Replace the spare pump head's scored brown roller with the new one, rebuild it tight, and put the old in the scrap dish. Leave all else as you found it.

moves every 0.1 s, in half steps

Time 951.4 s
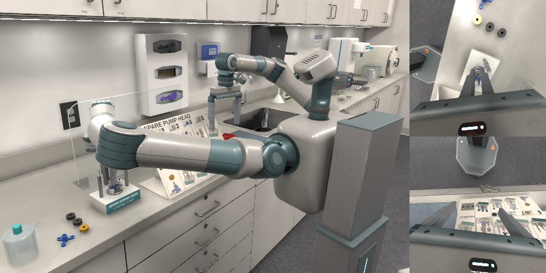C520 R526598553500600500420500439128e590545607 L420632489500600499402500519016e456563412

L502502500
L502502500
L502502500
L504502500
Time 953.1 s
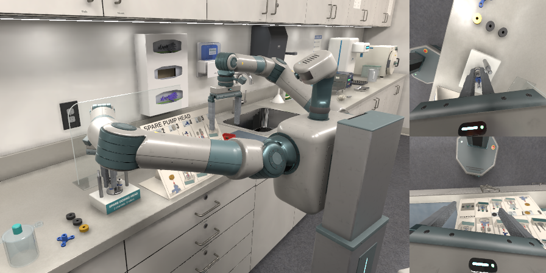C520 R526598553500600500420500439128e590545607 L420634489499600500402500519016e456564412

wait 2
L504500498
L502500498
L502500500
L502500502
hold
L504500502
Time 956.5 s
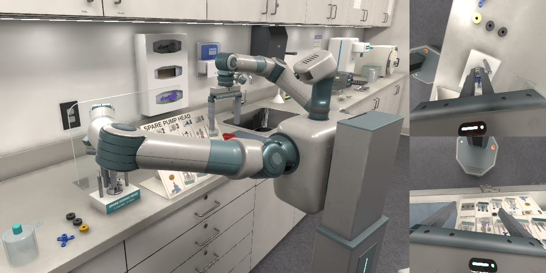C520 R526598553500600500420500439128e590545607 L420634488500600500402500520016e456565411

L506500494
L504500494
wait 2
L506500498
L506502496
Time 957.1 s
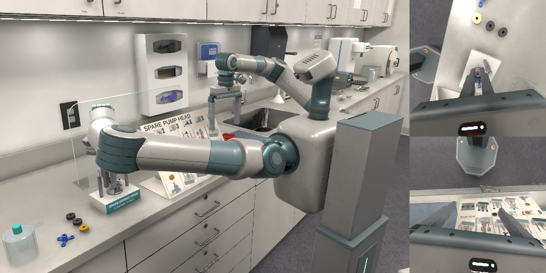C520 R526598553500600500420500439128e590545607 L420634488500600500402500520016e456565411

L508502496
L510502494
hold
L510500496
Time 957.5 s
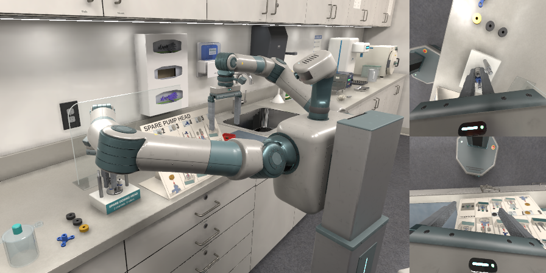C520 R526598553500600500420500439128e590545607 L420634488499600501402499520016e457566410

L506500498500500500500
L506502500
L504500500
L502498500500498500500
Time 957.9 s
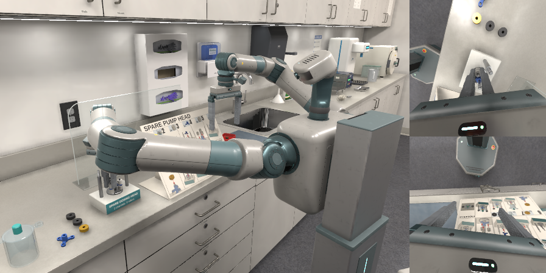C520 R526598552500600500420500439128e590545607 L420634488499600501402499520016e457566410

L500494502
hold
L498496502
L500500500
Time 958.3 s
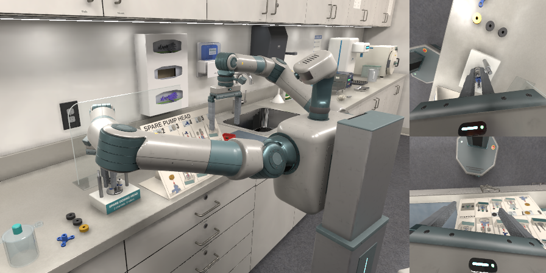C520 R526598553500600500420500439128e590545607 L420634488499600501402499519016e456565411

L500502500
hold
L500504500
L500502500
L502502500
L500500500
L496500502
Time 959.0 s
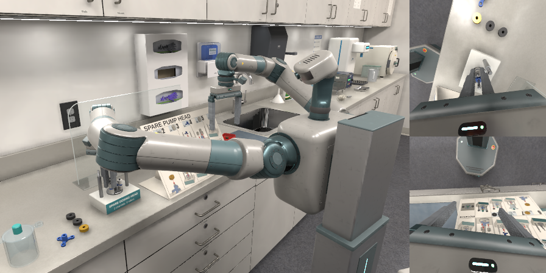C520 R526598553500600500420500439128e590545607 L420634489499600501402499519016e456565411

hold
L496502504
L498500502
L502500502502500500500
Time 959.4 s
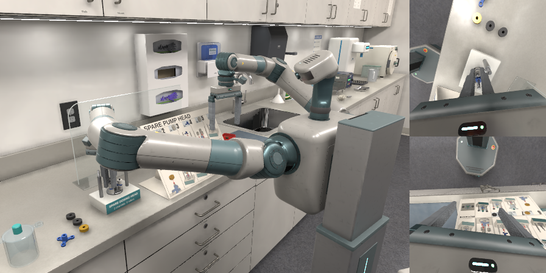C520 R527598552500600500420500439128e590545607 L420634489500600500402500519016e456564412

hold
hold
L502500500500500500500
hold
L504500498
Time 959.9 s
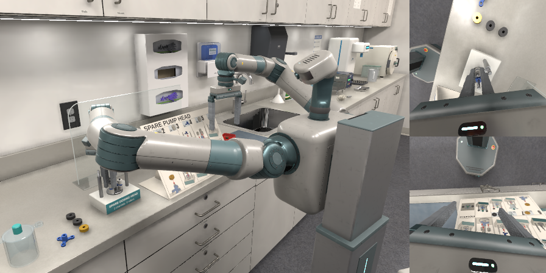C520 R526598553500600500420500439128e590545607 L420634489500600501402500519016e456565411

L506498494
L504494494
L502492492
L500494494
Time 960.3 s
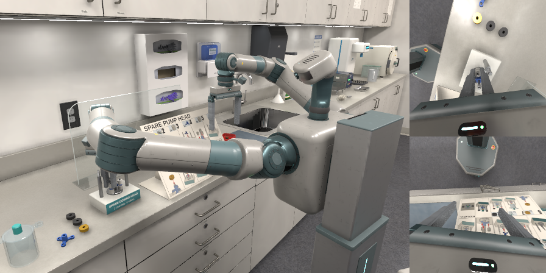C520 R526598553500600500420500439128e590545607 L420634488500600501402500519016e456565410

L500498494
L502500494
L502504494
hold
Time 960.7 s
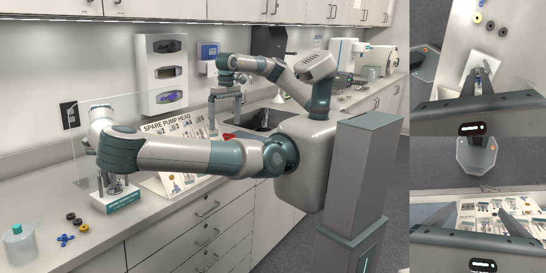C520 R526598553500600500420500439128e590545607 L420634488500600502402500519016e457566410

L502506494
L502502496
L502502498
L502502500
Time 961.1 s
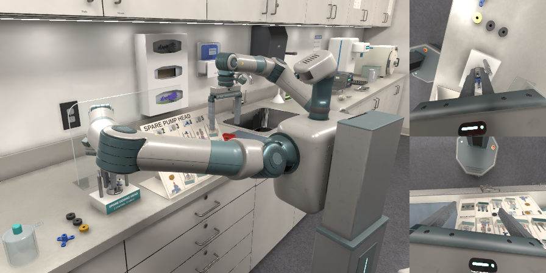C520 R526598553500600500420500439128e590545607 L420634488500600502402500519016e457566410

L502502502
hold
L504500502
L504500504
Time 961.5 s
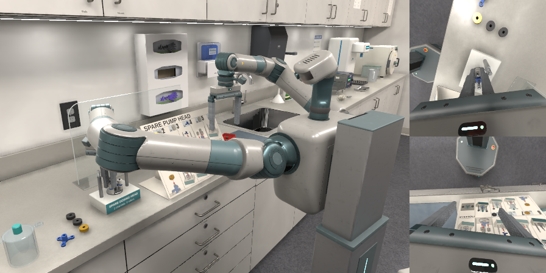C520 R526598552500600500421500439128e590545607 L420634488500600501402500519016e456565411

hold
L504502502
hold
L502500500
L500500500
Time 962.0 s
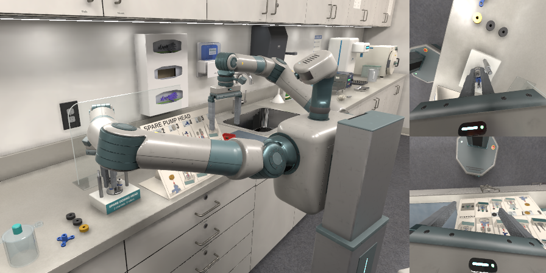C520 R526598552500600500420500439128e590545607 L420634489500600501402500519016e456564411

hold
L498500500
L496500500
L494500500
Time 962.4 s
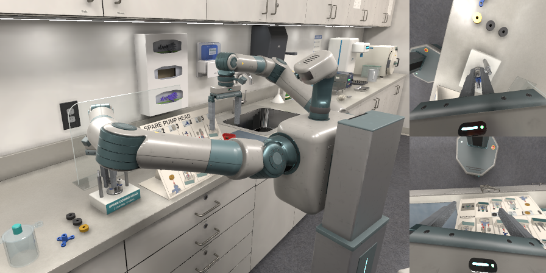C520 R527598553500600500420500439128e590545607 L420634489501600501402501519016e456564411

L494500502
L492500502
L494498502500500502500
L496494502
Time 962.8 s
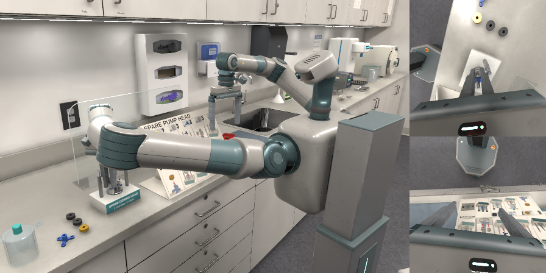C520 R527598552500600500420500439128e590545607 L420634489502600501402501519016e456564412

L500492500
L502494500
L506498500
L506500500500502502500
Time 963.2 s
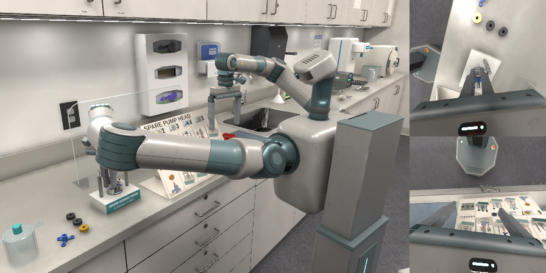C520 R526598553500600500420500439128e590545607 L420634489501600501402501519016e456564411

L506502500
hold
hold
L504502498
hold
L502500498
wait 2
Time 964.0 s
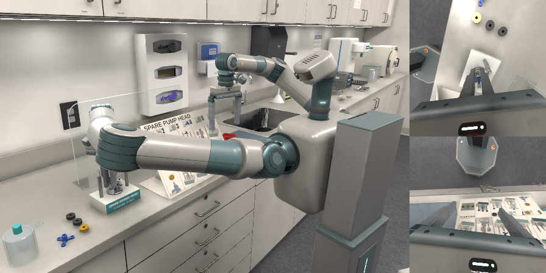C520 R526598553500600500420500439128e590545607 L420634489501600501402500520016e456565411

L504502502
L502502502
L502500504
hold
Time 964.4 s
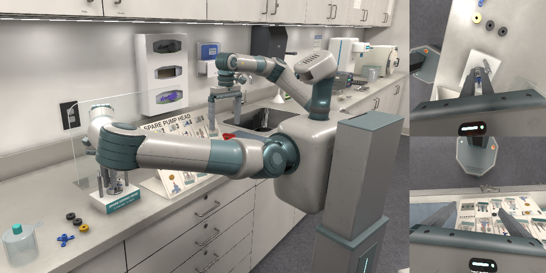C520 R526598552500600500420500439128e590545607 L420634489501600500402501520016e456564412

L502500506
L504500508
L504500510
hold
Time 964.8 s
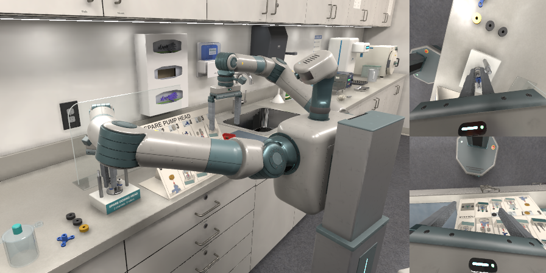C520 R526598552500600500421500439128e590545607 L420634489501600500402501520016e456563412

hold
L504500506
L504500502
L504498500
L504498496
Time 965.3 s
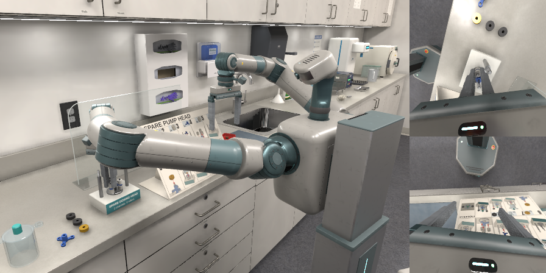C520 R526598553500600500420500439128e590546607 L420634489500600500402500520016e456563412

L504498494
L504500492
L504500492
L502500492
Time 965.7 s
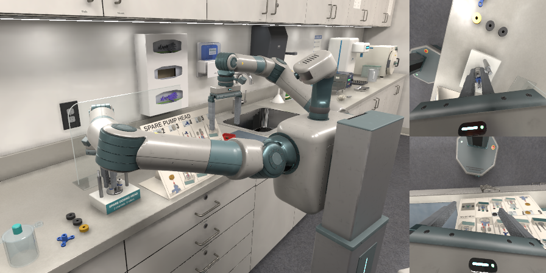C520 R526598553500600500420500440128e590545607 L420634488501600501402500520016e456565411

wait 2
L502500496
hold
L502496498
L502494500
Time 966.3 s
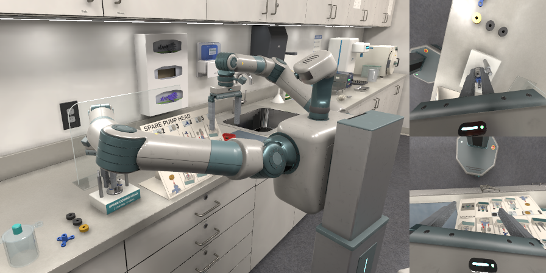C520 R526598553500600500420500439128e590545607 L420634488501600501402500520016e457565410

L504494502
L504498502
L504500502
L504502502
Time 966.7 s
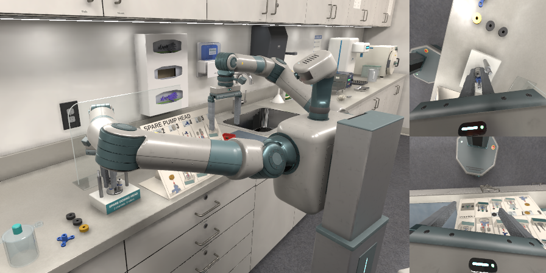C520 R526598552500600500421500439128e590545607 L420634488501600501402500520016e456564411

L502502500
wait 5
L504502500
L504500500
L506500500
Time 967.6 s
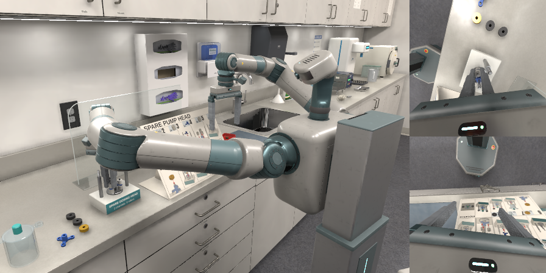C520 R526598553500600500420500439128e590545607 L420634488501600500402500520016e456564411

L508500502
L508500500
L510502500
L512500497
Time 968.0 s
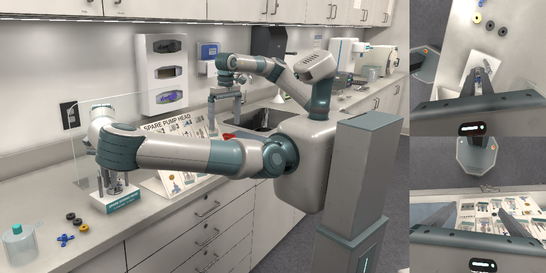C520 R526598553500600500420500439128e590545607 L420634488500600500402500520016e456564411

L514500497
hold
L512496497
L510494498
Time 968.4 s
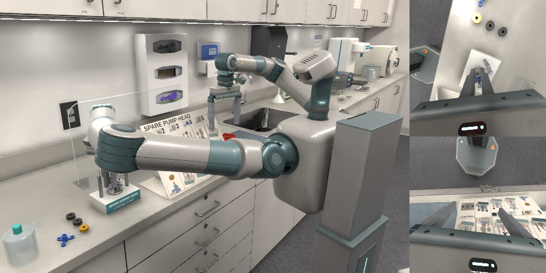C520 R526598553500600500420500439128e590545607 L420634488499600501402499520016e457565410

L506494498500498498500
L504496498
L502498498
L502500498
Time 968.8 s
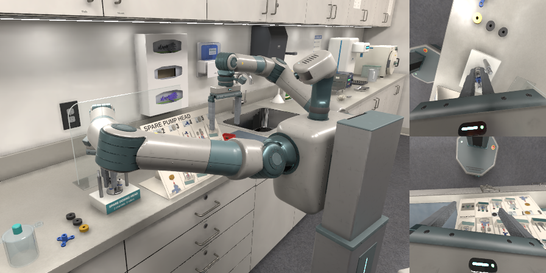C520 R526598553500600500420500439128e590545607 L420634488500600501402500519016e457565411

L504502500
L504504500
L504504500
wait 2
L502498500500500500511
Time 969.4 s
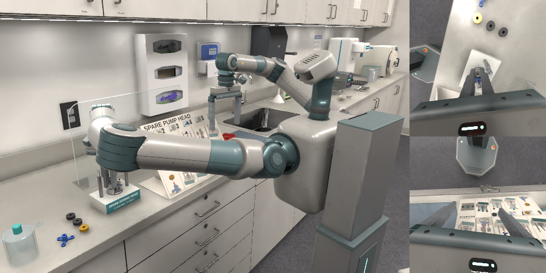C520 R526598553500600500420500439128e590545607 L420634488500600501402500519016e457565411

hold
hold
hold
L504482500500500500500
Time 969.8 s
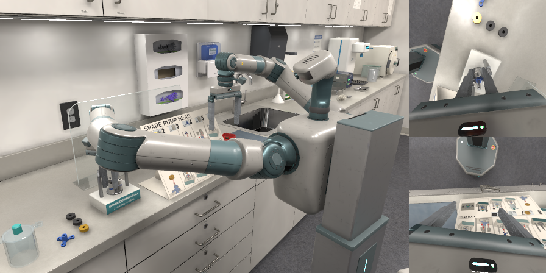C520 R526598553500600500420500439128e590545607 L420634488500600501402500519027e457565411

L504460498
L504430500
L504406500
L504392500
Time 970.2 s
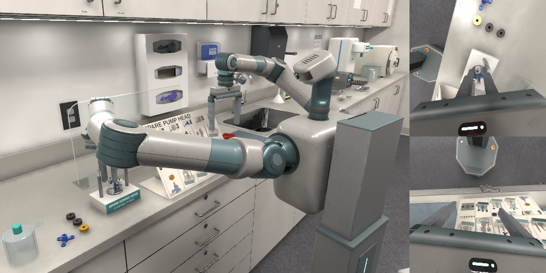C520 R526598553500600500420500439128e590545607 L420626488500600501402500519027e457561411

L504384500
L499392488500494498500
L491408470500482498500
L477448443500466500500
